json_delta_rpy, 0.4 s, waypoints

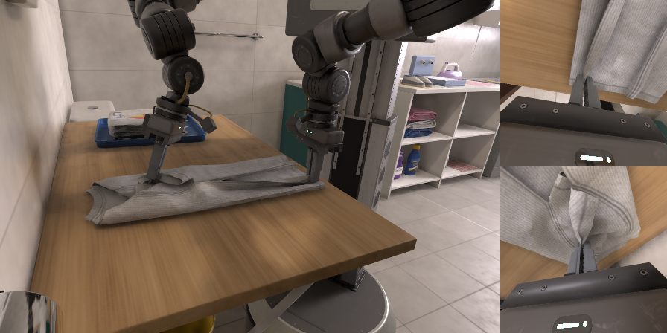R 568 -217 47, 33 -11 -94, 81 54 22, 3. L 315 32 29, 0 0 -100, -50 -87 1, 5. Base. Camera 968 289 318, -77 -51 -37, -57 82 5

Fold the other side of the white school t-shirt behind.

{"right": {"position": {"x": -0.4, "y": -0.8, "z": -5.4}, "rotation": {"roll": 0.7, "pitch": 0.0, "yaw": -2.1}, "grip": 0.01}, "left": {"position": {"x": 0.1, "y": 0.2, "z": -2.3}, "rotation": {"roll": 0.0, "pitch": 0.0, "yaw": -0.1}, "grip": 0.06}}
